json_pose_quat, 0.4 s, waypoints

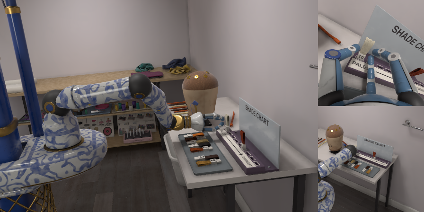R 767 46 85, 99 -9 -9, -9 -100 -1, 25, tips 0 -38 147, 10 6 147, -10 6 147. Camera 229 -1185 578, 19 94 -29, 97 -22 -8
{"arm": {"position": [0.767, 0.046, 0.085], "rotation": [0.026, 0.738, -0.039, 0.673], "gripper": 0.025, "thumb": [0.000, -0.038, 0.147], "index": [0.010, 0.006, 0.147], "middle": [-0.010, 0.006, 0.147]}}

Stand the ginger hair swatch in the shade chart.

{"arm": {"position": [0.723, 0.058, 0.082], "rotation": [0.008, 0.883, -0.050, 0.467]}}
